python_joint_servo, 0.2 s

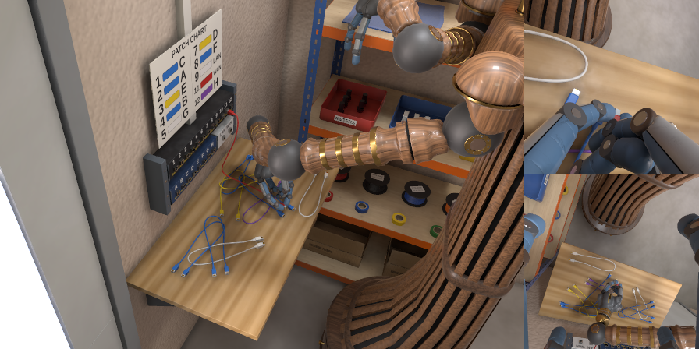R joints -73 103 58 137 -131 -112 -138, 355 -166 592, -19 15 -97, 43 90 5, 195, tips 0 -110 179, 109 0 179, 0 109 179, -109 0 179. L joints 11 66 -105 69 -90 100 -151, 539 46 61, -50 34 -79, -66 45 61, 0, tips 0 -21 147, 7 -1 178, 0 25 106, -19 5 181. Torso joints 491. Base. Camera 266 1226 1254, 22 -72 -66, -94 -34 5
right.servo_j([-1.271, 1.797, 1.018, 2.396, -2.281, -1.956, -2.411])
right.gripper.move(0.195)
right.move_thumb(0.000, -0.110, 0.179)
right.move_index(0.109, 0.000, 0.179)
right.move_middle(0.000, 0.109, 0.179)
right.move_ring(-0.109, 0.000, 0.179)
left.servo_j([0.185, 1.147, -1.840, 1.202, -1.572, 1.754, -2.631])
left.gripper.move(0.000)
left.move_thumb(0.000, -0.021, 0.147)
left.move_index(0.007, -0.001, 0.178)
left.move_middle(0.000, 0.025, 0.106)
left.move_ring(-0.019, 0.005, 0.181)
torso.move(0.491)
base.move(0.000, 0.000, 0.000)

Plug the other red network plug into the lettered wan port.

left.servo_j([0.183, 1.142, -1.843, 1.193, -1.575, 1.747, -2.635])
left.move_thumb(0.000, -0.026, 0.140)
left.move_index(-0.003, 0.000, 0.172)
left.move_middle(0.000, 0.026, 0.112)
left.move_ring(-0.011, 0.004, 0.177)
